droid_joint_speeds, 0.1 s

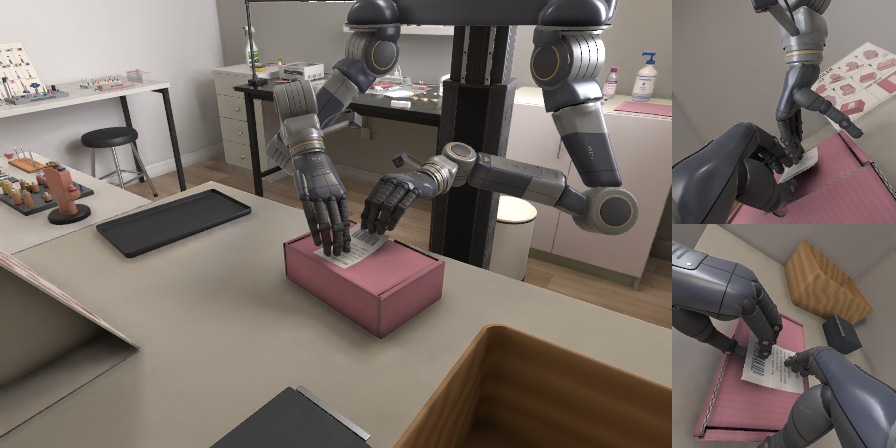R joints 31 49 -54 96 54 -85 -14, 503 -75 868, 0 -1 -100, 60 80 -1, 96, tips 15 -12 123, 22 106 124, 4 106 125, -13 106 122, -28 105 102. L joints 54 26 -115 115 -49 -57 74, 463 -10 875, 69 -21 -69, -68 12 -72, 14, tips 15 -32 124, 21 -62 125, 4 -62 126, -13 -61 121, -27 -64 109. Torso joints 497. Base. Camera 1108 312 1242, -76 -47 -45, -52 86 -2

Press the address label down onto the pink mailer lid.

[0.00, 0.00, 0.00, 0.00, 0.00, 0.00, 0.00, 0.01, 0.000, 0.000, 0.000, 0.000, 0.000, 0.000, 0.000, 0.000, 0.000, 0.000, 0.000, 0.000, 0.000, 0.000, 0.000, 0.17, 0.10, -0.30, 0.18, -0.05, -0.16, 0.05, 0.85, 0.000, 0.000, 0.000, 0.000, 0.000, 0.000, 0.000, 0.000, 0.000, 0.000, 0.000, 0.000, 0.000, 0.000, 0.000, 0.000, 0.000, 0.000, 0.00]
